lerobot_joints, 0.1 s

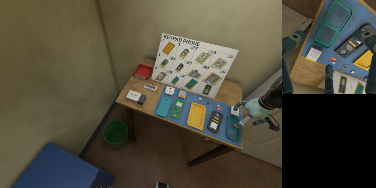R joints 16 30 101 4 42 -106, 473 -140 92, 1 0 -100, 4 100 0, 98, tips 0 -57 146, 49 29 146, -49 29 146. Torso joints 276. Base. Camera 40 235 693, 54 20 -82, 35 -94 0
{"j1.pos": 16.0, "j2.pos": 29.7, "j3.pos": 100.7, "j4.pos": 3.5, "j5.pos": 41.7, "j6.pos": -106.2, "grip.pos": 69, "thumb_x.pos": 0.0, "thumb_y.pos": -56.6, "thumb_z.pos": 146.3, "index_x.pos": 49.3, "index_y.pos": 28.6, "index_z.pos": 146.4, "middle_x.pos": -49.3, "middle_y.pos": 28.6, "middle_z.pos": 146.4, "t1.pos": 275.8, "forward.pos": 0.0, "left.pos": 0.0, "turn_left.pos": 0.0}

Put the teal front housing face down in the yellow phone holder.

{"j1.pos": 15.9, "j2.pos": 30.7, "j3.pos": 101.9, "j4.pos": 3.7, "j5.pos": 39.5, "j6.pos": -106.1, "grip.pos": 69, "thumb_x.pos": 0.0, "thumb_y.pos": -56.7, "thumb_z.pos": 146.3, "index_x.pos": 49.4, "index_y.pos": 28.3, "index_z.pos": 146.1, "middle_x.pos": -49.4, "middle_y.pos": 28.4, "middle_z.pos": 146.1, "t1.pos": 275.8, "forward.pos": -0.3, "left.pos": -0.2, "turn_left.pos": 0.0}
